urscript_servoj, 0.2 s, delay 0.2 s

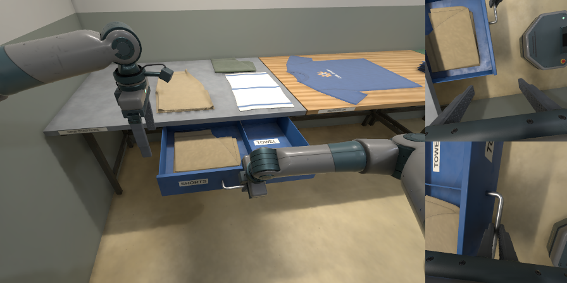R joints 72 44 -96 124 -134 80 -5, 561 -184 680, 38 1 -93, -93 -2 -38, 12. L joints 99 31 -86 102 99 -96 -18, 592 123 928, 0 0 -100, -100 -1 0, 110. Torso joints 568. Base. Head -7 41. Camera 140 -10 1300, 74 -9 -66, -12 -99 0
servoj([1.2596, 0.7617, -1.6746, 2.1634, -2.3328, 1.3888, -0.0957]) # right
rq_move(231) # right
servoj([1.7313, 0.5379, -1.5090, 1.7742, 1.7300, -1.6770, -0.3137]) # left
rq_move(37) # left
set_torso([0.568])
set_base([0.000, 0.000, 0.0000])
set_head([-0.1204, 0.7210])

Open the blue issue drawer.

servoj([1.2533, 0.7725, -1.6867, 2.2088, -2.3445, 1.4047, -0.0628]) # right
rq_move(237) # right
servoj([1.7292, 0.5377, -1.5103, 1.7750, 1.7276, -1.6754, -0.3132]) # left
set_torso([0.569])
set_base([0.000, 0.000, -0.0002])
